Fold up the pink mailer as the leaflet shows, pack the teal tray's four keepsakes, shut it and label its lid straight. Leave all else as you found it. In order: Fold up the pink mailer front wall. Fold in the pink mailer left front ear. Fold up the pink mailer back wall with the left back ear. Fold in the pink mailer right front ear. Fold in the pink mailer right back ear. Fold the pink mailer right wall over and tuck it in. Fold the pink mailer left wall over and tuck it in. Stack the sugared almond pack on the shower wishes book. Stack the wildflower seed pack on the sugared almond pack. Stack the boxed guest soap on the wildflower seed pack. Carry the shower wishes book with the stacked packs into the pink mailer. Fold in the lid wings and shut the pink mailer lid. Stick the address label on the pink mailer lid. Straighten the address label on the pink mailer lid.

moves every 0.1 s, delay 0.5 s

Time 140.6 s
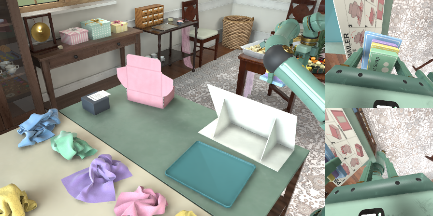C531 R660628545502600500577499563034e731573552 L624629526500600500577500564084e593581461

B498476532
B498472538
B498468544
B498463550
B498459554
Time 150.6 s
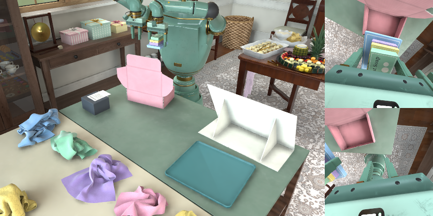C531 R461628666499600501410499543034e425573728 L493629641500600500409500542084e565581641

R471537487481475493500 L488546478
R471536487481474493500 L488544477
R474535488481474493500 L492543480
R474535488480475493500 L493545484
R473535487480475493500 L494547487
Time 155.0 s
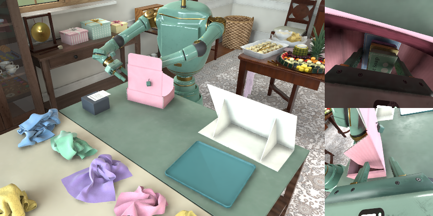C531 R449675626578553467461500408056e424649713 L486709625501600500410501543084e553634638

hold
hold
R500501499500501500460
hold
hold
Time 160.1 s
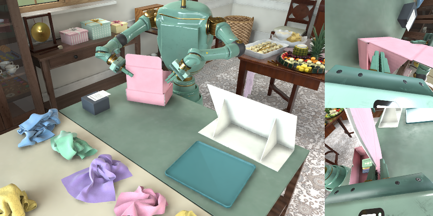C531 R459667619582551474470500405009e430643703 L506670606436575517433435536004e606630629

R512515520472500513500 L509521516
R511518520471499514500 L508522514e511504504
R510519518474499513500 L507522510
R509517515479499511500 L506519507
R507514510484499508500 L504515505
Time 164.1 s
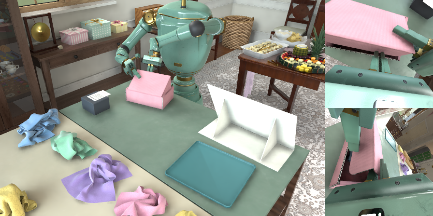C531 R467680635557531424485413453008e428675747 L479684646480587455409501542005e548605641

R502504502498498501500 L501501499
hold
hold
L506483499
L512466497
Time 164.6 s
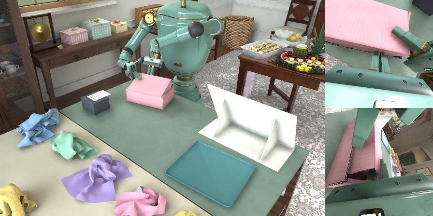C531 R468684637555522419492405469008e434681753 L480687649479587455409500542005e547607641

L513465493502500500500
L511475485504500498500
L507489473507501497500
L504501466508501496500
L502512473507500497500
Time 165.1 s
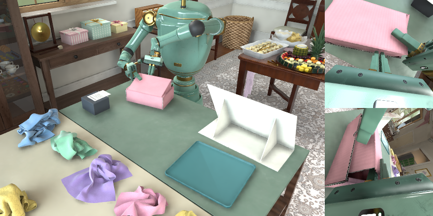C531 R468684637556521420492405469008e435682753 L481682648479587455409500542005e548605641

R500502501500500501528 L501517485504500498500
R500499500 L501513494
R498495500
R492495505
R484497512
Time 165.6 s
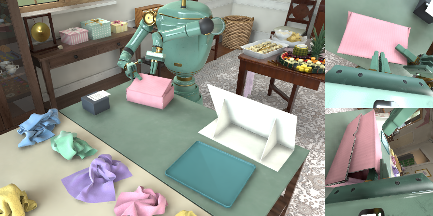C531 R468684637556521420493405469008e435682753 L486674636483592464410500543005e559600636

R475499521
R469498526 L500503501
R472492526 L501512503
R476486524 L502521506
R478484523 L502524505
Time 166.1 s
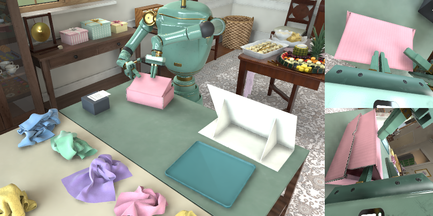C531 R466682639556522420493405469036e434681754 L486678634484593466410500543005e561605634

R481485521 L502521503
R489491513 L501518502
R497497504 L501515501
L501511500
R500501500 L501507500
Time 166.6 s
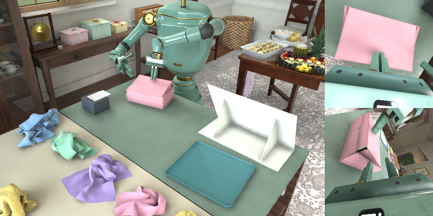C531 R452679650555522420493405469036e427675766 L486682635484593466410500543005e560607634

hold
hold
hold
R483498479504511499496 L501489500
R466494459508523499500 L502475498
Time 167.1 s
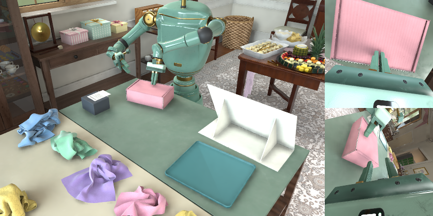C531 R447674656556522420493405469036e425671771 L487690636484593466410500543005e559612634

R460490451509528499500 L505467492
R459489451508528499500e492494461 L508467487
R459488451508529499500e505506451 L510466484
R460491453508528499500e513510445 L510468484
R468500463506523500500 L507480489
R479510476504516500500
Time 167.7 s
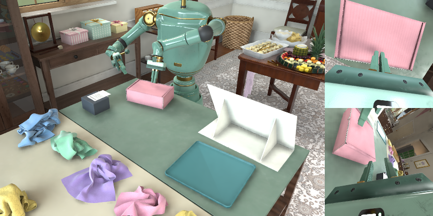C531 R440673647543527414487407465032e422668766 L487685635484593466410500543005e560609634

R489514489502508500500
R496513497501503500500
R499509500
R500506500
hold
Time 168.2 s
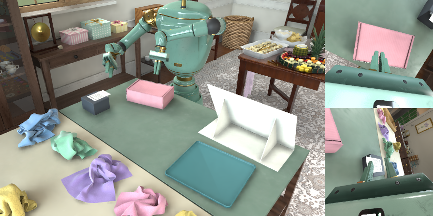C531 R422669624504538408469412463032e424670742 L491669628484593466410500543005e568600632

hold
hold
hold
hold
R501500501
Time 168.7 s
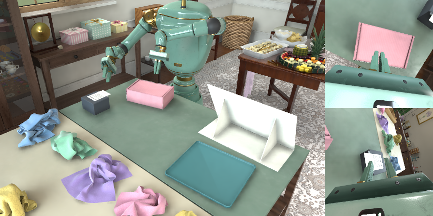C531 R417674620494541409466414463032e427672739 L491669628484593466410500543005e568600632

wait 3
R500517501493500507500
R499532501487500513500
R499537501485500514500
R498532499486500513500 L500500500
R498521491491500508500
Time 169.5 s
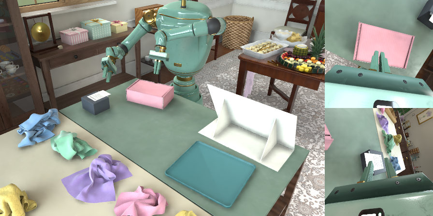C531 R418674620494541409466414463032e427672739 L491669628484593466410500543005e568600632

R498509484496500504500
R499503484
R499502489500500500468
R499500495
R500501499
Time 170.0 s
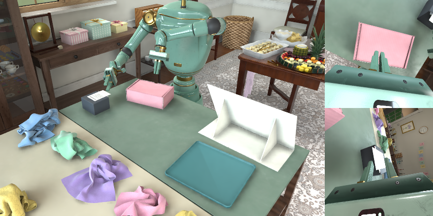C531 R417689619488519403485403483032e433680744 L491669628484593466410500543005e568600632

hold
hold
hold
hold
R501491503 L497500500501516496500
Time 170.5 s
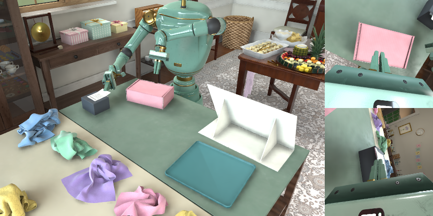C531 R416690613488517402486402485000e434678738 L491669628484593466410500543005e568599633

R501480505 L493498499503532492500
R501471504 L492497498504538490500
R501468500500499500500e495495498 L492498498503539491500
R507468499e497496496 L492499499503539491500
R517472502500498500500e500499498 L492498499503539490500
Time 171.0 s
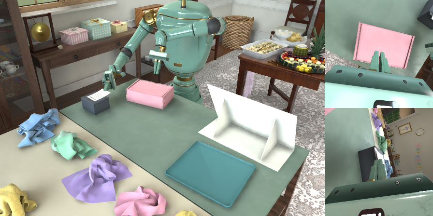C531 R416690613488517402486402484000e434678738 L491669628484593467411501545005e568599633

R532483508500496500500e507507504 L492497499503541490500
R545496514500494500500 L491498499503542490500
R552502516499493500500 L491500498503541489500
R554504517499493500500 L492502498503538490500
R555505518500493500500 L495508499502527493500
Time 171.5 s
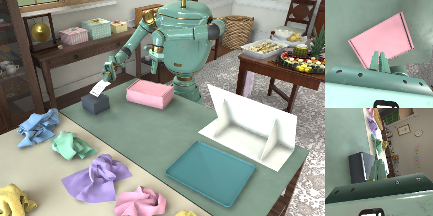C531 R418675614489517402486402484000e432677739 L487667627484597484456508589005e568607631

R555504518500493500500 L498513500501514497500
R556504518500493500500e524514510 L500515500
R556505517500493500500 L500513500499501500500
R556505517500493500500 L500509501
R554505518500493500500 L500505501
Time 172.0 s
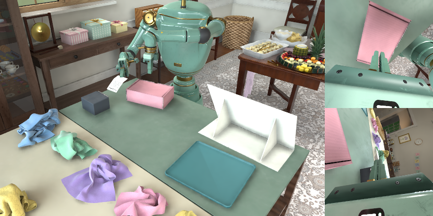C531 R443672622500517401488402483000e439684744 L482667626498600500535501594005e556613635

R548508516499494500500
R538514512499495500500
R523522507 L500501500
R509528503
R503524501500499500500
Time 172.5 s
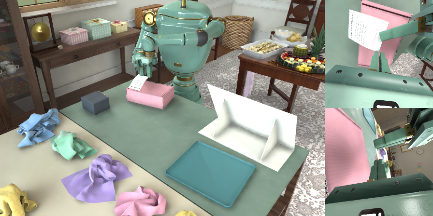C531 R473673631512518402490402481000e452691750 L482673626500600500542500591005e553617636

R500514501
R500506501
hold
hold
R499501503501501500500 L497514491
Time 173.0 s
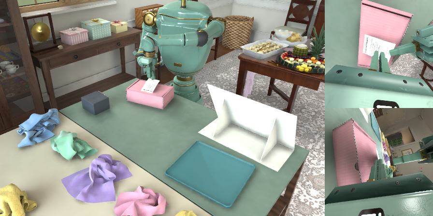C531 R487683636517517403491402482000e461694756 L482673626500600500542500591005e553617636

R498501506 L493527482
R499501505500501500500 L491533479
Re505501502 L491532480
L495525488
L499518496
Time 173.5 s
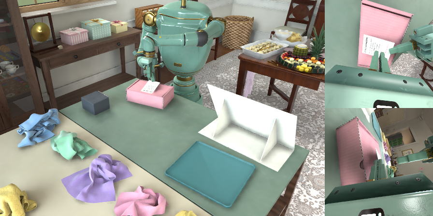C531 R487685636518517403492402481000e461694757 L482673625500600500542500591005e553617636

L500513499
L500510499
L500506500
hold
hold
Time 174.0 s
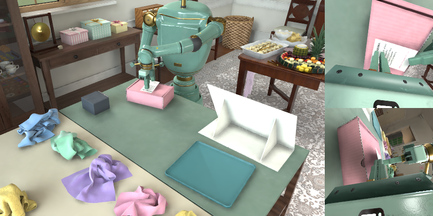C531 R486685638517517403491402481000e462695759 L478687617501600500542499591005e546627641

R500499501500500500514 L500504500
R500496502500500500513
R499495508 L500504500501500500500
R498496517
R500496533
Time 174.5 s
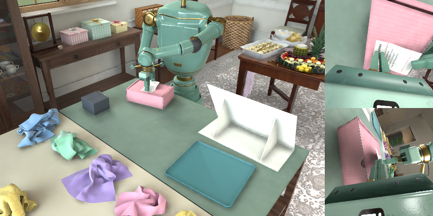C531 R486685637517517403491402481000e462695759 L478691617500600500542500591005e546629642

R503500542
R508510533503500498500
R512522517507499496500
R517533501512499494500e513504497
R518539491514499493500e515507485 L501504502
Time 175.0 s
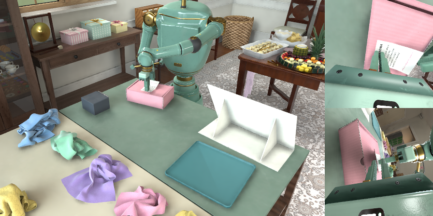C531 R486683643516517403491402481013e462694762 L478691617500600500542500591005e545629642

R511529486510499495500e508506481 L504504510
R503517486506499498500 L509505519
R500507491503500499500 L511505524
L512505526
L512505526
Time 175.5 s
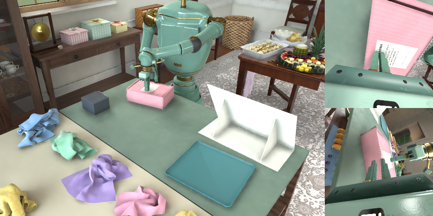C531 R492693653519528406485406469013e465693774 L478691617500600500542500591005e545629642

L512505526
L513504526
L512504524
L508504515
hold
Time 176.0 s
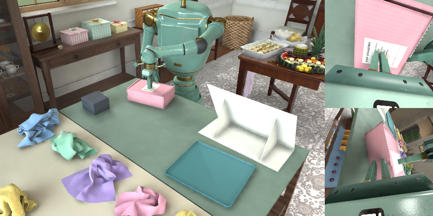C531 R494699649521535409481410461013e467695768 L483691626499600499542501591006e553629637

hold
hold
R498498509 L503488501
R494494519 L508472500
R488490524 L520462495
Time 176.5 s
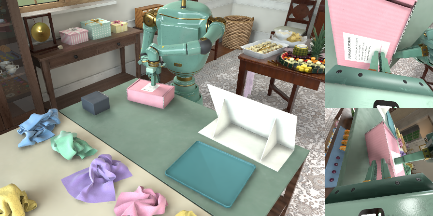C531 R494699649521535409481410461013e467695768 L487691636499600499542501591005e559628634

R482489525 L534463491500500500540
R474487524 L542464488500500500540
R468485523500500500540 L544463487500500499540
R464484524500500500540 L545462487501500499540
R463485525500500500540e461469527 L542464488501500499540
R463485525499500500540e462463528 L527478492500500499525
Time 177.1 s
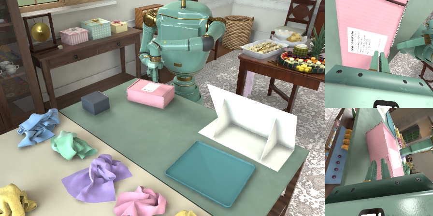C531 R491696655521535409482410461013e464693774 L492681636500600500542500591005e564622631

R466486523499500500540e465460526 L510493498
R478491514500500500517e478473515 L501500500
R492497504
hold
hold
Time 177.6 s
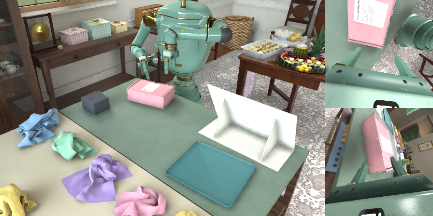C531 R474688668521536409482410461065e445681788 L514661629499600500542500591096e587609627

hold
hold
hold
R499502501
hold
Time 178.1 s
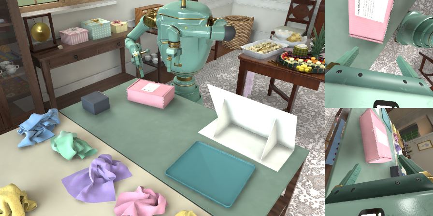C531 R464684674521535409482410461110e436670794 L517659628500600500542500591109e589607628

hold
hold
L487511495500500500460
L472522490499500501460
L466527489499500501460
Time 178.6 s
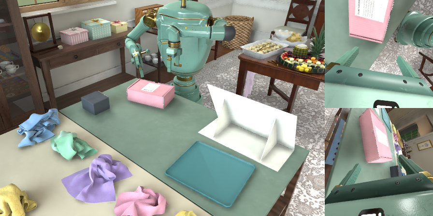C531 R464684675521535409482410461110e436670795 L517659628500600500542500591109e589607628

R500501500 L466526489499500501460
L467526489499500501460
L467526489498500501473
R500501500 L467526489
L469526489
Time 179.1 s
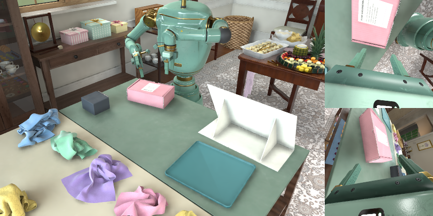C531 R464684675521535409482410461110e436670795 L509665625500600499542501591069e583611628

L477527491499500502500
L484527493
L492522496
L497516499
L500512500
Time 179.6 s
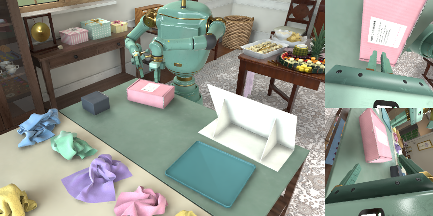C531 R464684674521535409482410461110e436670795 L491678619500600498542502591012e565620631

L500509500499500500500
L500506500
hold
hold
L502488501
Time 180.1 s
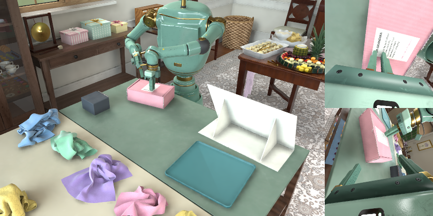C531 R464684674521535409482410461110e436670795 L486690617498600498543503590012e556628635

L507473503e510478493
L521465507501500500500
L536467512502500499540
L544467514502500499540
L547467514502500499540
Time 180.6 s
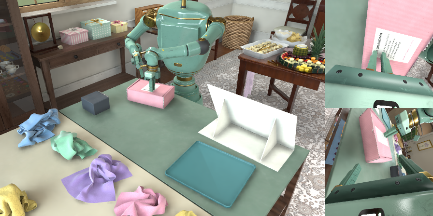C531 R464684674521535409482410461110e436670795 L486690617499600497543503590012e556629635

L548467515502500499540
L545469515502500498540
L528481510502500498523
L510494504
hold
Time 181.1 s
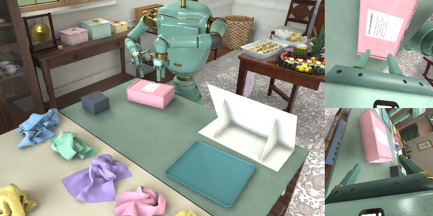C531 R464684674521535409482410461110e436670795 L499674621499600498542503591049e571618629

hold
hold
hold
hold
hold
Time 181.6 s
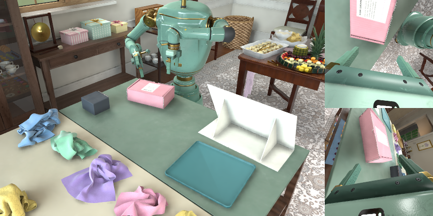C531 R464684674521535409482410461110e436670795 L516662626500600500542500591110e588609627

hold
hold
hold
hold
hold
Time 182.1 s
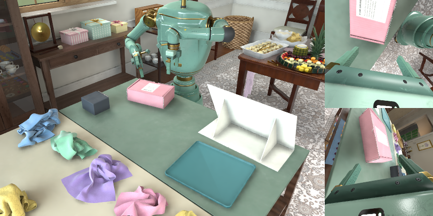C531 R464684674521535409482410461110e436670795 L516662626500600500542500591110e588609627

hold
hold
hold
hold
